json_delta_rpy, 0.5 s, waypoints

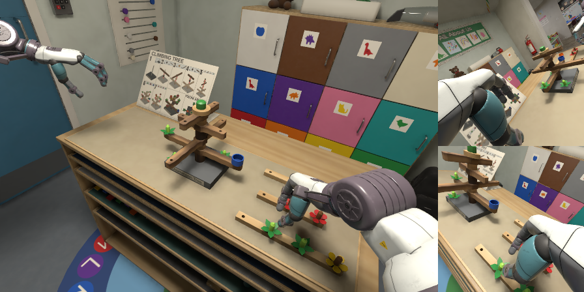R 679 -264 109, -9 24 -97, 95 33 -1, 12, tips 21 35 153, 23 81 155, 9 54 93. L 747 488 243, 30 -29 -91, -66 62 -42, 74, tips 22 -11 153, 34 -105 155, 9 -105 155. Base. Camera 277 -255 572, 73 34 -59, 46 -88 7

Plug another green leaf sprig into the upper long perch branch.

{"right": {"position": {"x": -1.7, "y": 7.6, "z": -35.5}, "rotation": {"roll": 0.0, "pitch": 0.1, "yaw": 0.0}, "grip": 0.09, "thumb": {"thumb_x": 0.0, "thumb_y": 3.0, "thumb_z": 0.0}, "index": {"index_x": 0.1, "index_y": -0.1, "index_z": 0.0}, "middle": {"middle_x": -0.8, "middle_y": -0.1, "middle_z": 0.1}}, "left": {"position": {"x": 0.5, "y": -0.6, "z": 0.1}, "rotation": {"roll": -0.1, "pitch": 0.2, "yaw": 0.1}, "thumb": {"thumb_x": -0.3, "thumb_y": 0.7, "thumb_z": 0.0}, "index": {"index_x": 0.0, "index_y": -0.1, "index_z": 0.0}, "middle": {"middle_x": 0.7, "middle_y": 1.1, "middle_z": 0.1}}, "base": {"forward": 0.4, "left": -0.2, "turn_left": 0.0}}
